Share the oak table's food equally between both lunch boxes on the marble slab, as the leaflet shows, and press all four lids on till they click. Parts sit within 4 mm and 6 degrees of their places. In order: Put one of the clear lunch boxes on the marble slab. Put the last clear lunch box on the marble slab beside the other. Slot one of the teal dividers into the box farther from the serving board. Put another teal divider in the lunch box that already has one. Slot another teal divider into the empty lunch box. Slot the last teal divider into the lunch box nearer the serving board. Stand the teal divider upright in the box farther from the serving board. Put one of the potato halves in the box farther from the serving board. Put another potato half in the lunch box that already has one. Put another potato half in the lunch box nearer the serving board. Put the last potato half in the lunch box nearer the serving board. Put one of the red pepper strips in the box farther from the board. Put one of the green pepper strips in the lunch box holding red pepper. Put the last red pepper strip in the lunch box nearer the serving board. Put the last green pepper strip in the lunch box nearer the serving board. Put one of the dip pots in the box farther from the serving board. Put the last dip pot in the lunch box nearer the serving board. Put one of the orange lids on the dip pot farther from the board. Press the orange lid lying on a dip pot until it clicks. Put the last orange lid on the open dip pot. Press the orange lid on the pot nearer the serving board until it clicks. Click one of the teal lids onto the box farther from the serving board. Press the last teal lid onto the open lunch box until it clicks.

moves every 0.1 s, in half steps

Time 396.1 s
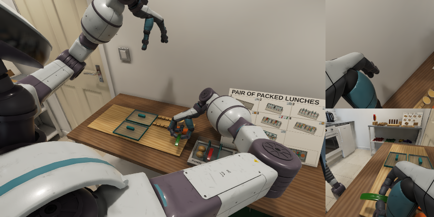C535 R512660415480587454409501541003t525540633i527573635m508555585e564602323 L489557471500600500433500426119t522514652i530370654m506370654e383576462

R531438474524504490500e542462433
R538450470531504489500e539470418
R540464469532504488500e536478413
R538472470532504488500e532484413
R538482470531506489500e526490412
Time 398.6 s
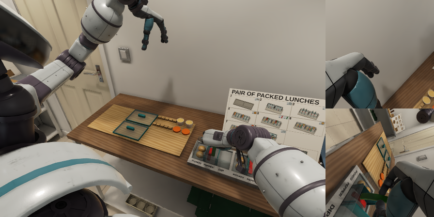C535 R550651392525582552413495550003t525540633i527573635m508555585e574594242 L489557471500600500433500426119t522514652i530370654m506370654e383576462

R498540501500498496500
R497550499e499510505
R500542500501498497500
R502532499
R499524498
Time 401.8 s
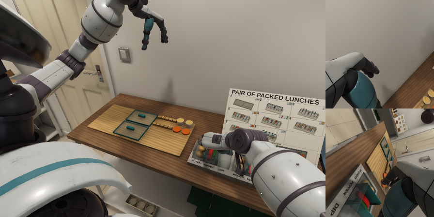C535 R550655392526581552412497548082t522488652i522626654m508555593e574595242 L489557471500600500433500426119t522514652i530370654m506370654e383576462

hold
R496486509497514502500
R492472519493528504500t500503501i500501500
R489472528491538505500
R487484533491544508500t500505501i500499500
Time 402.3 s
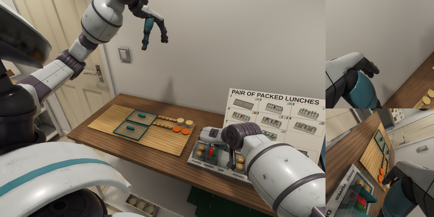C535 R549651394532584544422497563082t522488652i522626654m508555593e575595246 L490557471500600500433500426119t522514652i530370654m506370654e383576462

R485494537492548510500t500506501i500495501m500500499
R488496538492550510500t500502501i500497501m500500501e504526558
R489496537493552509500t500503500i500497500e502530562
R489496537495552510500t500503501i500496501m500499500e499534564
R489500537496550512500t500501500i500499500m500499500
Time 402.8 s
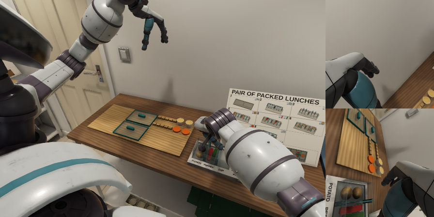C535 R546650403538590521458497591073t522494653i522620655m508554593e576602261 L490557471500600500433500426119t522514652i530370654m506370654e383576462

R491500536497550511500t500503500i500498500m500500499
R491500536497550511500i500497499m500501500
R489500537497550511500t500505500
R490500538498550513500i500497500
R491500540500550512500t500505500i500495500e483526578
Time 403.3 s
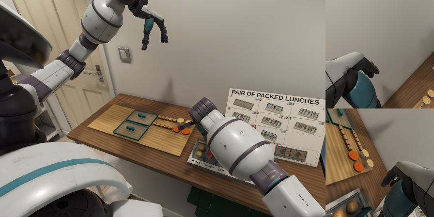C535 R544650412532595503503496600066t522499654i522617654m508555593e573611280 L490557471500600500433500426119t522514652i530370654m506370654e383576462

R490500541502550511500i500494500e482524579
R487500545502550511500t500504500e477526582
R487502548503550512500t499506500i499495500e470528583
R485500553504550511500t499504500i499495500e467526585
R481502562505548509500t500507500i500495500
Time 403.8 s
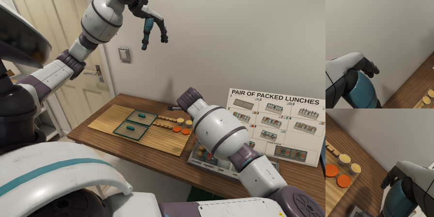C535 R540649424519598494547497588055t521506654i521608655m508555593e566618301 L489557471500600500433500426119t522514652i530370654m506370654e383576462

R478502572507546508500t500508500i500495500
R477500579506540506500t500509500i500495500
R475502583505530504500t500508500i500495500
R473508584504520502500t500502500i500495500e454500591
R474518581503516501500t500502500i500495500e455498581
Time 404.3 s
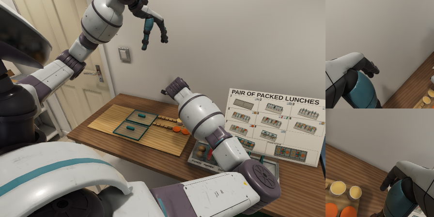C535 R534650444510599494573497568041t521516654i521601655m508555593e554622325 L489557471500600500433500426119t522514652i530370654m506370654e383576462

R480530568503512501500t500502500i500495500
R483542550501508502500t500504500i500495500
R490552527i501495500
R496550512t500504500i501495500
R498532501t500504499
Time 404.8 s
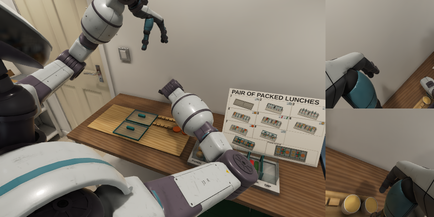C535 R530660456509599493578497563034t521519654i522593655m508555593e546625335 L489558471500600500433500426119t522514652i530370654m506370654e383576462

R500510500502500499500t500504500i500498500
Rt500500499
Rt500503500i500496500m500500499
Rt500501500i500499500m500499500
Ri500499500
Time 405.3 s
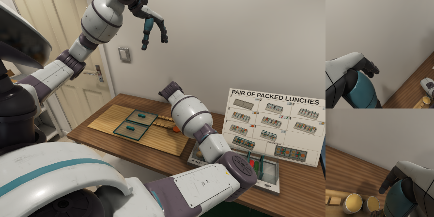C535 R530662456509599494578497563028t521524653i522590655m508555592e546626335 L489557471500600500433500426119t522514652i530370654m506370654e383576462

R500508500t500501500i500501500m500500501
R500520500
R497530499
R497532499e500506496
R500524500e501502497
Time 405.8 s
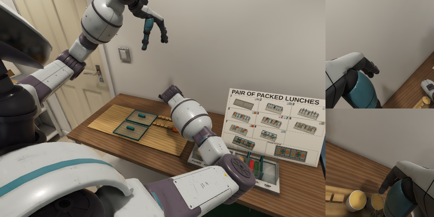C535 R530667456509599494578497563028t522524653i522591655m508554593e545628334 L489557471500600500433500426119t522514652i530370654m506370654e383576462

hold
R500502500
hold
Rt500503500i500497500
Rt500505500i500495500
